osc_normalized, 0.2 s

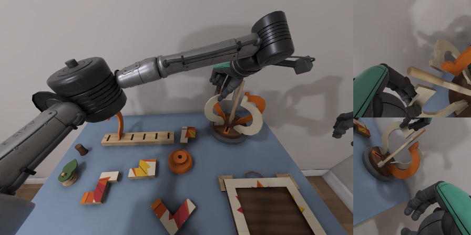R 472 -339 146, 33 0 -94, 67 71 23, 19, tips 15 30 124, 24 64 126, 6 64 125, -10 40 66, -21 39 59. L 587 -38 167, 2 27 -96, -99 -10 -5, 0, tips 16 -39 123, 24 -54 125, 6 -53 125, -10 -43 56, -22 -42 51. Base. Head 12 28. Camera 199 19 413, 72 18 -67, 20 -98 -5

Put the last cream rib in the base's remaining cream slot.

[0.000, 0.000, 0.000, 0.000, 0.000, 0.000, 0.60, 0.000, 0.000, 0.000, 0.000, 0.000, 0.000, 0.000, 0.000, 0.000, 0.000, 0.000, 0.000, 0.000, 0.000, 0.000, -0.009, -0.003, -0.047, 0.002, -0.011, 0.007, 1.00, -0.007, 0.032, 0.034, 0.000, -0.014, 0.015, 0.004, -0.019, 0.016, 0.000, 0.000, 0.000, 0.000, 0.000, 0.000, 0.000, 0.000, 0.000, 0.000, 0.000]
